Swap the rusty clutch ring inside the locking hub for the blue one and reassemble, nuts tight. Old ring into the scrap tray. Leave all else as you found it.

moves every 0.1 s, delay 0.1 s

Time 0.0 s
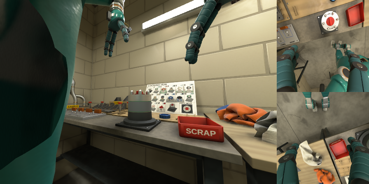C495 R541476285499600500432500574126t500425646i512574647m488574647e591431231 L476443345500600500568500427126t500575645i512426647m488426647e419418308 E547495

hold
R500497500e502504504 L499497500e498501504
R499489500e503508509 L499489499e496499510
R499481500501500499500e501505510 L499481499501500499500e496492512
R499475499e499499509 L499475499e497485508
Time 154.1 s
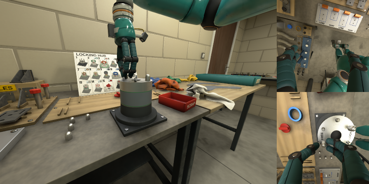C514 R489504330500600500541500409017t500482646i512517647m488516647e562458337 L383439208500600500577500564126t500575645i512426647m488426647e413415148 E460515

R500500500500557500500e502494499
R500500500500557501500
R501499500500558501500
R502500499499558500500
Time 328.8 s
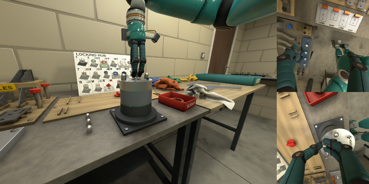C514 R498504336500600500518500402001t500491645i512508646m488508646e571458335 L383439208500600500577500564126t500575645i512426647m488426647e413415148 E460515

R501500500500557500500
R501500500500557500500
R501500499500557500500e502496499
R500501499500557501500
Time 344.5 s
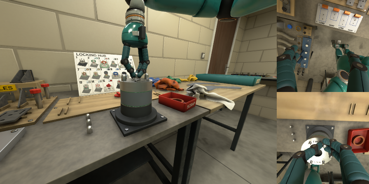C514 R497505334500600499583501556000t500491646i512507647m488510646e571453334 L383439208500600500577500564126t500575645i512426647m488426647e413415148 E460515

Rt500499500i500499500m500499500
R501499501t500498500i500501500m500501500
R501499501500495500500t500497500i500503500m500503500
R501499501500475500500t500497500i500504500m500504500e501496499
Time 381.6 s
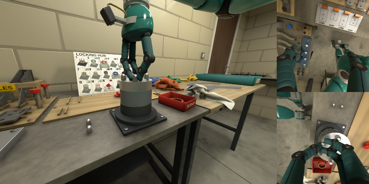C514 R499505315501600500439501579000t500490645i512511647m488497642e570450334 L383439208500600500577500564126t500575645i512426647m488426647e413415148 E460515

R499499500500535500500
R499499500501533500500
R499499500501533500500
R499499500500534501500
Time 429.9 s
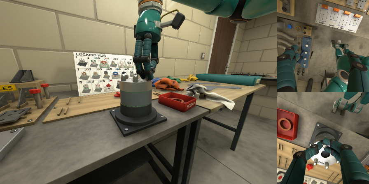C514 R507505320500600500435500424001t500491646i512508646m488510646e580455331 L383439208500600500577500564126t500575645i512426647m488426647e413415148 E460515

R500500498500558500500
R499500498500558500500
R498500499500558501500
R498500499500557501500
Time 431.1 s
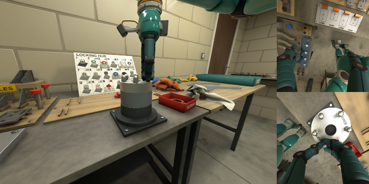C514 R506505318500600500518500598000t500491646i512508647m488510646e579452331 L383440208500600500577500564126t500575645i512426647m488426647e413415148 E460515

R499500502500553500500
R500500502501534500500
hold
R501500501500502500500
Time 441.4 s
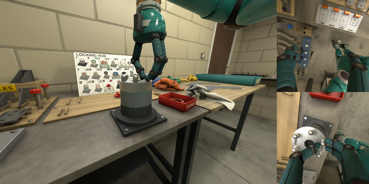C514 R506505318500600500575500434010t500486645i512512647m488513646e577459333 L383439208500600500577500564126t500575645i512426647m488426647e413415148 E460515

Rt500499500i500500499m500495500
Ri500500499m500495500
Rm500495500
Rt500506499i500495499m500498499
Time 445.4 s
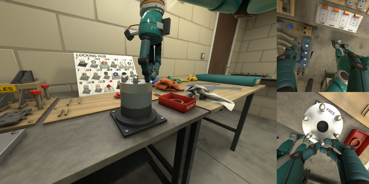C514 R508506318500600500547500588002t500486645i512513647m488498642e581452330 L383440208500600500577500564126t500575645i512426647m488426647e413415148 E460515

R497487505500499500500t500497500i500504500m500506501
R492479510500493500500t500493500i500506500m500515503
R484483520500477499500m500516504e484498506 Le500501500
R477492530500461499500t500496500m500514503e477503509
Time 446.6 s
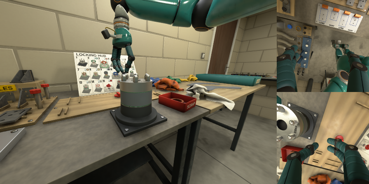C514 R483503355500600499416501554022t500480646i512519647m488519647e555458338 L383439208500600500577500564126t500575645i512426647m488426647e413415148 E460515

R481523537501452501500
R482524536501454501500
R485527531501458500500
R487529525501463500500
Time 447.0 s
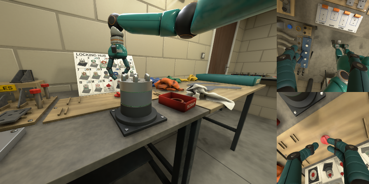C514 R475513371500600499401500487022t500480646i512519647m488519647e542464338 L383439208500600500577500564126t500575645i512426647m488426647e413415148 E460515

R492528515501475501500
R497524505501486501500
R500514501501494500500
R500505500
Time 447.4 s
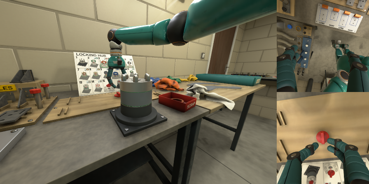C514 R472524377500600500411500455022t500480646i512519647m488519647e535470337 L383439208500600500577500564126t500575645i512426647m488426647e413415148 E460515

hold
R500500500
R501501500e500496501
R501509499
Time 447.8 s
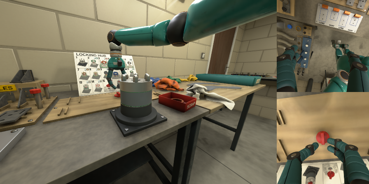C514 R472525377500600500411500455022t500480646i512519647m488519647e535470337 L383439208500600500577500564126t500575645i512426647m488426647e413415148 E460515

R502517498
R501520498
R501516500t500503500i500496500m500497500
R500509500t500505500i500494500m500495500
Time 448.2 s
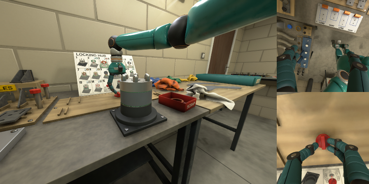C514 R473532376500600500411500455022t500480646i512519647m488519647e536472337 L383439208500600500577500564126t500575645i512426647m488426647e413415148 E460515

R500504500t500505500m500495500
Rt500505500i500494500m500495500
R500500500t500505500i500494500m500495500
Rt500505500i500494500m500495500
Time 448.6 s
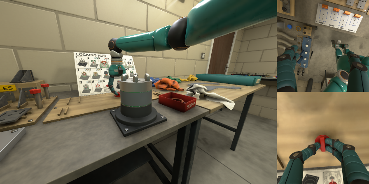C514 R473533376500600500411500455011t500486646i512513647m488514647e536474337 L383439208500600500577500564126t500575645i512426647m488426647e413415148 E460515

Rt500501499i500498499m500499499
Rt500511495i500491496m500492497
Rt500522488i500483491m500483492
Rt500530481i500476487m500476488
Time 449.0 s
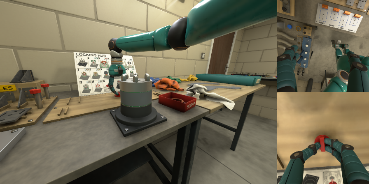C514 R473533376500600500411500455007t500487645i512511647m488512647e536474337 L383439208500600500577500564126t500575645i512426647m488426647e413415148 E460515

R500498500t500529482
R500485500
R501469499t500528484
R504460493
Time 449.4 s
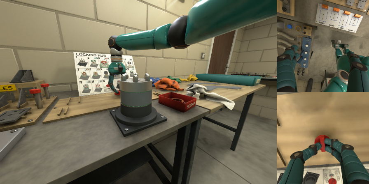C514 R473529376500600500411500455005t500489644i512511646m488512646e536472337 L383439208500600500577500564126t500575645i512426647m488426647e413415148 E460515

R507458485
R512462476
R516467468e529482501
R518471464
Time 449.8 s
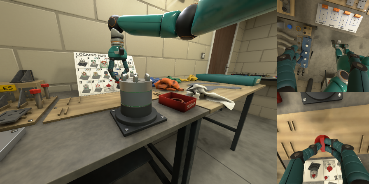C514 R477512368500600501411500455005t500489644i512511646m488512646e542465338 L383439208500600500577500564126t500575645i512426647m488426647e413415148 E460515

R519471463
R519473463
R519475462
R520483459
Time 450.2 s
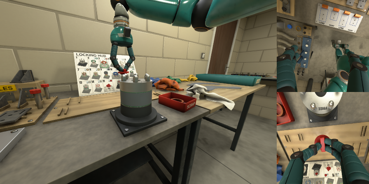C514 R485499352500600501411500455005t500489644i512511646m488512646e554458338 L383439208500600500577500564126t500575645i512426647m488426647e413415148 E460515

R521490457
R522497457e524492495
R521501458e520493495
R516505466e515496496
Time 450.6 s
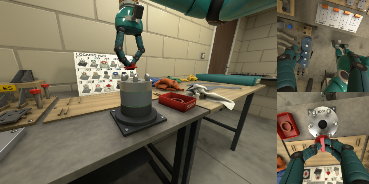C514 R494495333500600501411500455005t500489644i512511646m488512646e565454336 L383439208500600500577500564126t500575645i512426647m488426647e413415148 E460515

R511508477
R505506488
hold
hold
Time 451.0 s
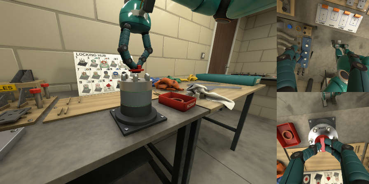C514 R498497324500600500411500455005t500489644i512511646m488512646e570453334 L383439208500600500577500564126t500575645i512426647m488426647e413415148 E460515

hold
R499504500500499500500
R498508499
R498509500500499500500
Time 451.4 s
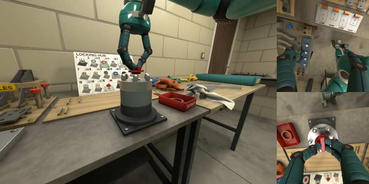C514 R497499324500600500411500454005t500489644i512511646m488512646e570454335 L383439208500600500577500564126t500575645i512426647m488426647e413415148 E460515

R499508500
R501505500
hold
R500500500
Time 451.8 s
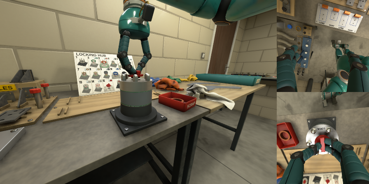C514 R497501324500600500411500454005t500489644i512511646m488512646e570455335 L383439208500600500577500564126t500575645i512426647m488426647e413415148 E460515

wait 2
R500502500
R500504500
R500504500t500527484i500476487m500476487
R500504500
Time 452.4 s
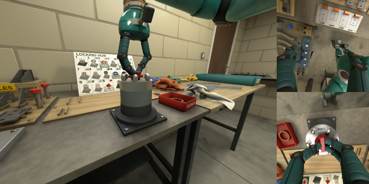C514 R497502324500600500411500454005t500489644i512511646m488512646e570455335 L383439208500600500577500564126t500575645i512426647m488426647e413415148 E460515

R500505500
R500505500
R499505500
R500506500
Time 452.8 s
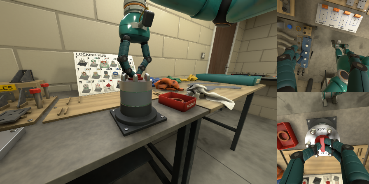C514 R497504324500600500411500454005t500488644i512510646m488511646e570456335 L383439208500600500577500564126t500575645i512426647m488426647e413415148 E460515

R500507500
R500509500
R500511500
R500500500t500529483i500477488m500478489
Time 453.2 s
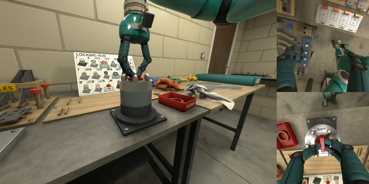C514 R497504325500600500411500454005t500488644i512510646m488511646e570456335 L383439208500600500577500564126t500575645i512426647m488426647e413415149 E460515

hold
hold
hold
hold
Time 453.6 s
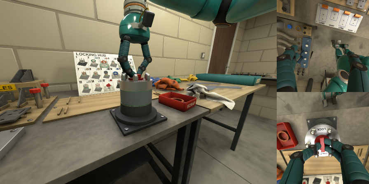C515 R497504324500600500411500454005t500488644i512510646m488511646e570456335 L383439208500600500577500564126t500575645i512426647m488426647e413415148 E460515

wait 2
Rt500523488i500482492m500483492
Rt500508497i500494498m500494498
Rt500499500i500501500m500501500
Rt500498500i500502500m500502500
Rt500497500i500503500m500503500
Rt500497500i500504500m500504500
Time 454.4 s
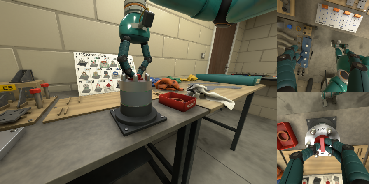C514 R497504324500600500411500454010t500485645i512512646m488513646e570456335 L383439208500600500577500564126t500575645i512426647m488426647e413415148 E460515

Rt500493500i500508500m500507500
hold
Rt500496500i500506500m500505500
hold
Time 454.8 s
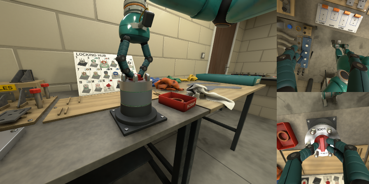C514 R497504324500600500411500454022t500479645i512518646m488518646e570456335 L383439208500600500577500564126t500575645i512426647m488426647e413415148 E460515

R500497500
R500484499
R502470499
R509462495
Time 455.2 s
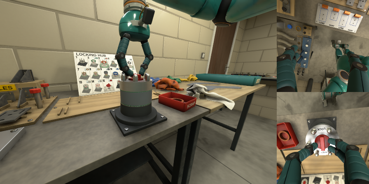C514 R497501324500600500411500454026t500478645i512521646m488521646e570455335 L383439208500600500577500564126t500575645i512426647m488426647e413415148 E460515

R517460491
R523462488
R525467487
R520475489
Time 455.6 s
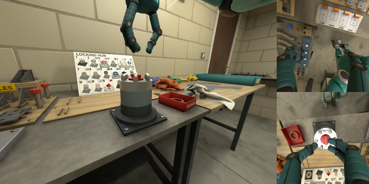C514 R504484321500600500411500454026t500478645i512521646m488521646e574449332 L383439208500600500577500564126t500575645i512426647m488426647e413415148 E460515

R513483493
R507492496500500499500
hold
hold
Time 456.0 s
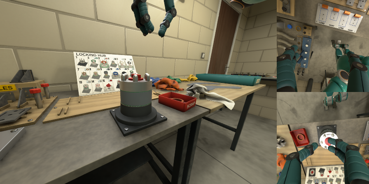C514 R510476317500600500411500454026t500478645i512521646m488521646e578445330 L383439208500600500577500564126t500575645i512426647m488426647e413415148 E460515

hold
hold
hold
hold
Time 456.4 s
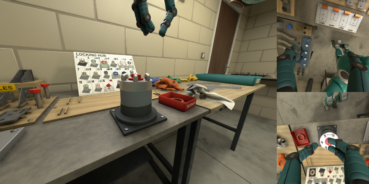C514 R510476317500600500411500454026t500478645i512521646m488521646e578445330 L383439208500600500577500564126t500575645i512426647m488426647e413415148 E460515

hold
hold
hold
hold
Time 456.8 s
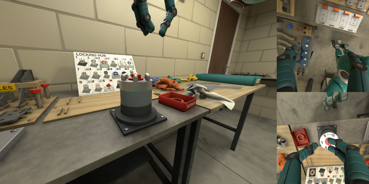C514 R510476317500600500411500454026t500478645i512521646m488521646e578445330 L383439208500600500577500564126t500575645i512426647m488426647e413415148 E460515

done
